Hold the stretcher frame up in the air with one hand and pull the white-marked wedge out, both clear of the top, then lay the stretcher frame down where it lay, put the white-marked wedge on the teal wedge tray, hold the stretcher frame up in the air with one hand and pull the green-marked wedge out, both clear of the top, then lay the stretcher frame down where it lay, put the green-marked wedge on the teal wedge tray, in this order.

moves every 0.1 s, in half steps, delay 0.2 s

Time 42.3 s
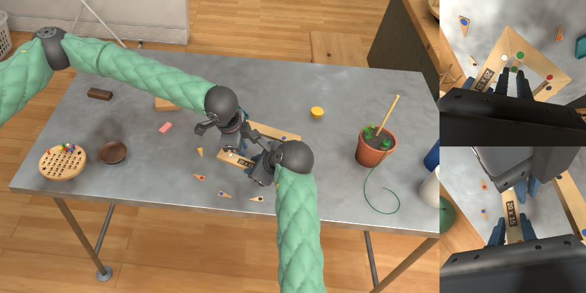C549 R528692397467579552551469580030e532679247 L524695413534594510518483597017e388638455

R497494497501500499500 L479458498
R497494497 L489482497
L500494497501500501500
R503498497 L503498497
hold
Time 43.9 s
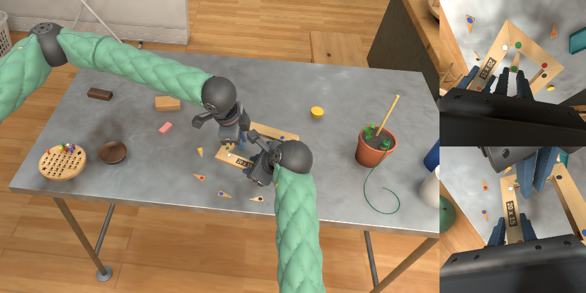C549 R527693398465579551550470581030e531679249 L522687413534594511519482597017e386634456

R509530510488470516500 L470474541512536513500
R508532506488468516500 L478482550511536512500
R506532503489468518500 L485490552511536512500
R504534499488470519500 L491496555511538512500
R503534497489470518500 L495500554511536512500
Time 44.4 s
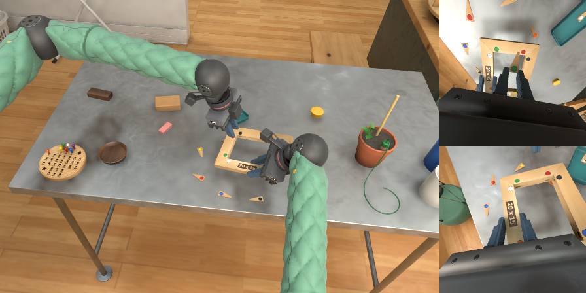C549 R530700400444577531532485594030e528680262 L516681422529595510546477586017e380631457

R500534494491470519500 L498504557509536513500e513504496
R496532493491472519500 L499508555508536512500e517504495
R496530493492482512500 L502508552509538510500
R496524496 L502512552509536510500
R499514496 L504514551507536510500
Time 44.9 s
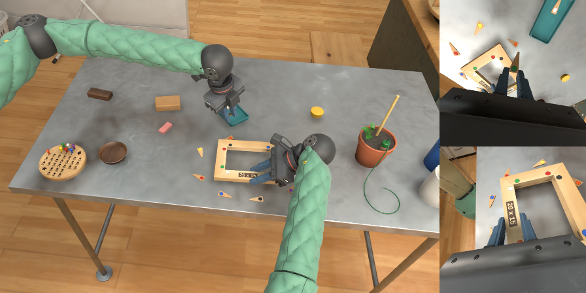C549 R530711400425566505505498600030e521682281 L515683439521597510576478561017e378631458

R499508496501500499512 L506516551505536512500
L506520551505538512500
R499498499 L508522550507538510500
L509524549507538510500e540514487
R499492499 L509524549507538510500
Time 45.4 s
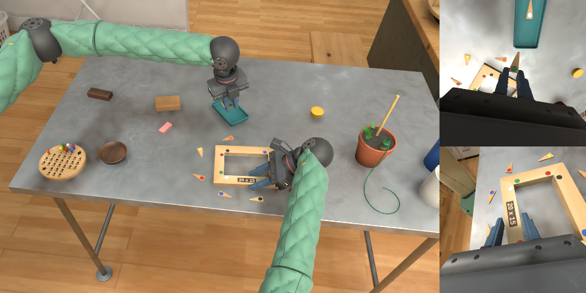C549 R530715400425566503504499600042e520683281 L516688451515599509592483534017e381633457

R499476496 L508526544505538512500
R499456496 L507530543504536510500
R500446497 L507536537504536510500
R503448497497500497500 L506540536504538510500
R511460498499500496500 L506544527502538511500e543528482
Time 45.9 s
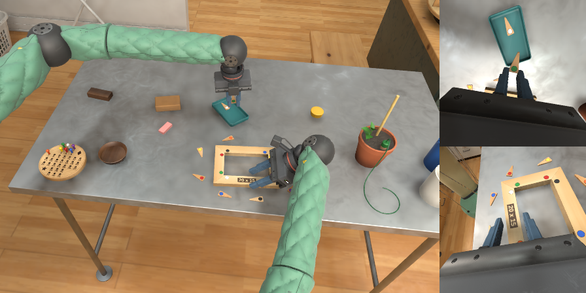C549 R530711400425566504504499600042e521681281 L518695464508599509600492500017e386636456

R520476498499500496500 L503544519501534510500e546524482
R517488495 L503530506500522506500e536524486
L500510500501510501500
hold
hold
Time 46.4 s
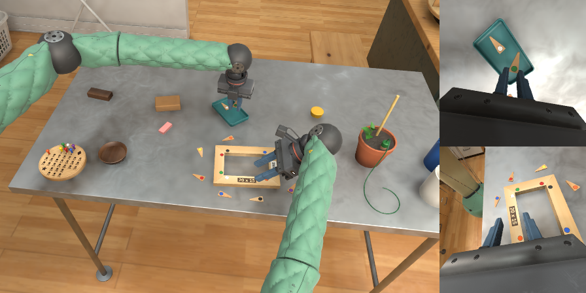C549 R534703400427568503504500600042e522675282 L520707471502600508596500470017e391641454

hold
hold
R499500499
hold
R500498497
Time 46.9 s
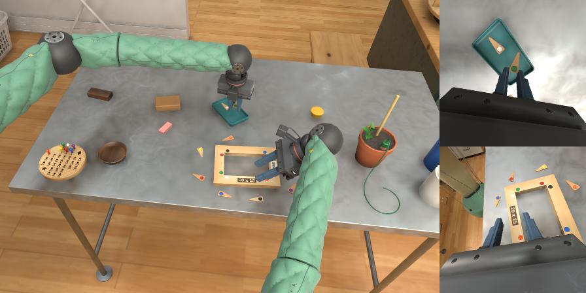C549 R534702400427568503504500600042e522675282 L520707471502600509595500470017e391641454

hold
hold
hold
L497508497
L496522496
L496532496
